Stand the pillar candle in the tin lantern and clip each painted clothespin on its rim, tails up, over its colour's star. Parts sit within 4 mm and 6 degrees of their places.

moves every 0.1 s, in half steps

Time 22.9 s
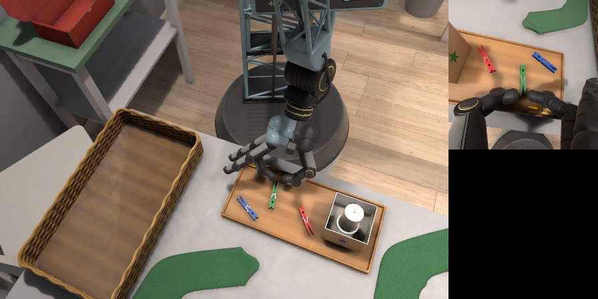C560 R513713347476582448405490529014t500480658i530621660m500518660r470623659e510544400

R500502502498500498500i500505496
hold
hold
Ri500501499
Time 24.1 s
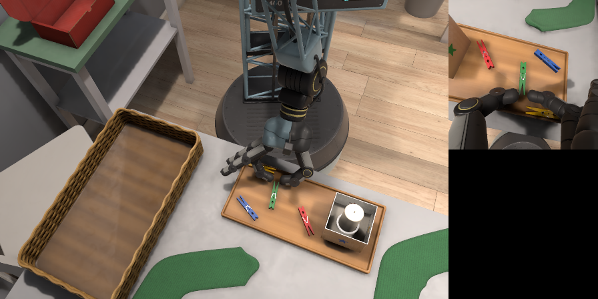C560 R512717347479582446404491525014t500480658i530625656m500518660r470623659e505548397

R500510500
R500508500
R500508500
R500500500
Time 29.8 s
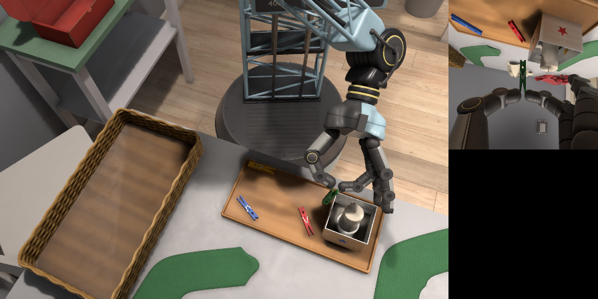C560 R540680325472555422595508471005t500484658i530595676m500512661r470595676e477563397

R510512492487514479500
R504512498494506490500
R502508500498502496500
Rt500504498i500499500m500494497r500499500
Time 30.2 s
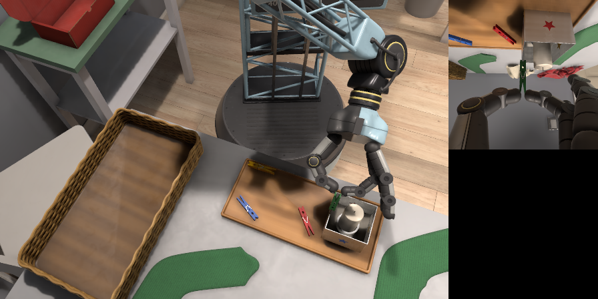C560 R542682324472554420593495464005t500484658i530595676m500512661r470595676e475569393

Rt500502498i500502499m500496498r500502499
Ri500507497m500497498r500507497
Rt500503498i500511495m500496498r500511495
R500504502t500505497i500508496m500492496
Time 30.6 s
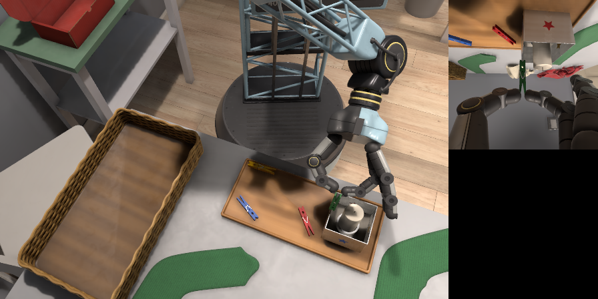C560 R542682324472553420593495464005t500484658i530601673m500512661r470601673e475569393

R500510502498500502500t500507496i500501499m500489494r500501499
R500512502i500497501r500496502e499518488
R500510500i500495503m500489494r500494503
Rt500508496i500494503r500494503
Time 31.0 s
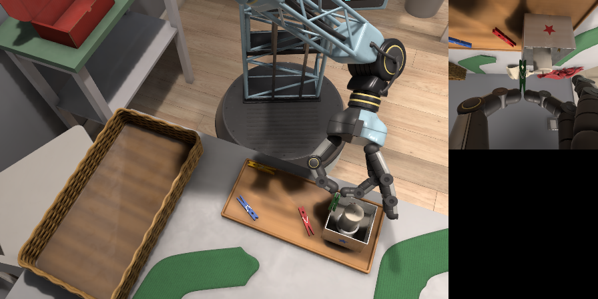C560 R542685324471553420593496464003t500484658i530601673m500511660r470601673e475572391

Ri500494503r500495503
R500500502
hold
R500500500
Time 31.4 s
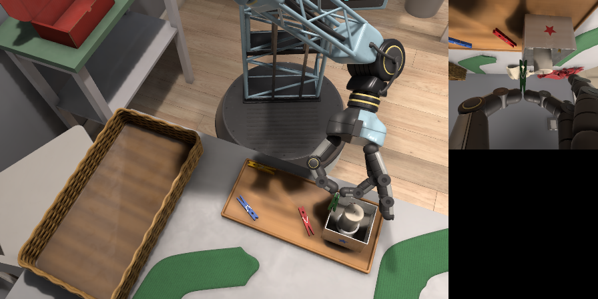C560 R542685324471553420593496464002t500486658i530596676m500511660r470596676e475572391

hold
hold
R500504498
R500506498
R500508500
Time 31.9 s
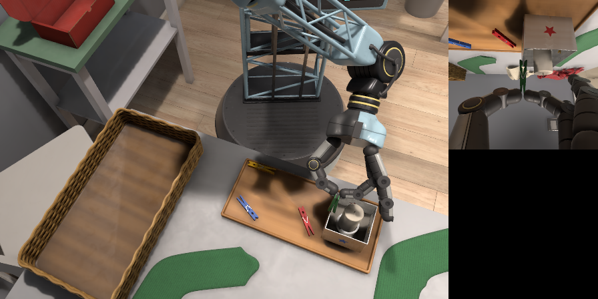C560 R542686324471553420593496464002t500486658i530596676m500511660r470596676e475573391

R500508500
R500510500
R500512500
R500512500
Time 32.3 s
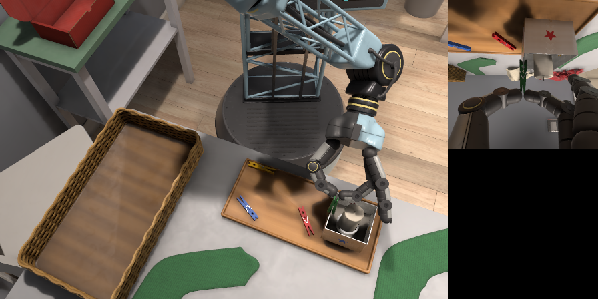C560 R542688324471553420593496464002t500486658i530596676m500511660r470596676e475575389

R500510500
R500510500
R500508500
R500506500
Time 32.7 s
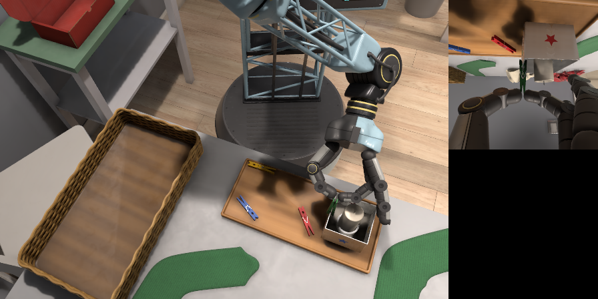C560 R542690324471553420593496464002t500486658i530596676m500511660r470596676e476576388

hold
R500502500
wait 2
Rt500506496i500499500m500491495
Rt500502498m500496498
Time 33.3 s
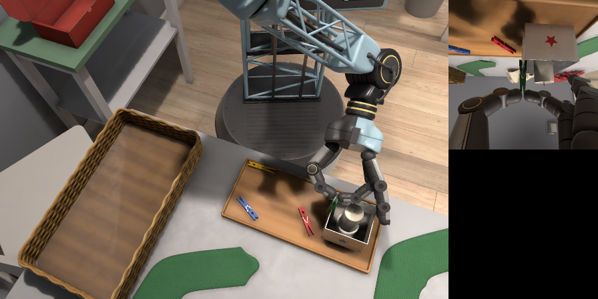C560 R542691324471553420593496464002t500486658i530596676m500511660r470596676e476577388

Rt500499500i500501500m500501500
Ri500501500
Rt500499500m500501500
Rm500501500
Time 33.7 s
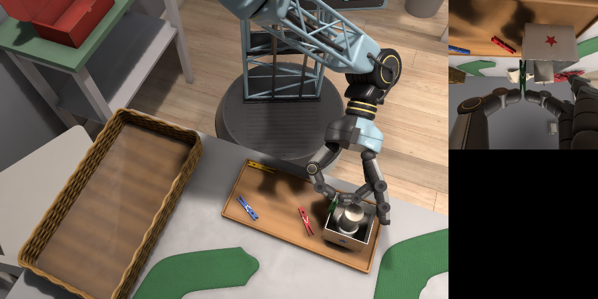C560 R542691324471553420593496464004t500484658i530596676m500512660r470596676e476577388

Rt500497500i500507497m500503500r500507496
Rt500495500i500517490m500506500r500516491
Rt500496500i500520487r500517490
Ri500519487r500516489
